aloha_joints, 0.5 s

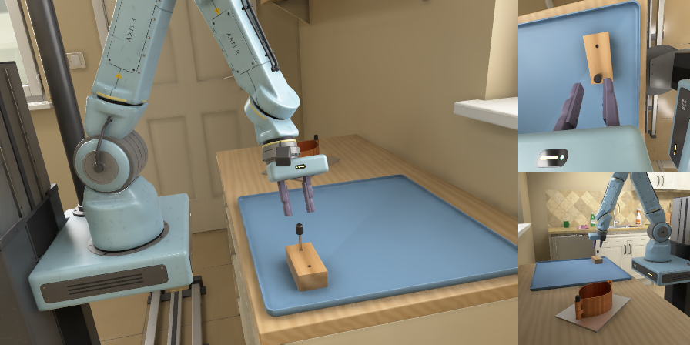R joints 11 19 -5 139 -66 29 -61, 378 -166 120, 2 -41 -91, -100 -5 0, 30. Torso joints 499. Base. Camera 239 -766 406, 14 94 -33, 98 -17 -9
[0.197, 0.336, -0.085, 2.426, -1.157, 0.505, -1.068, 0.42, 0.499, 0.000, 0.000, 0.000]

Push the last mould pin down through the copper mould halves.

[0.208, 0.396, -0.108, 2.427, -1.192, 0.401, -0.984, 0.27, 0.499, 0.000, 0.000, 0.000]
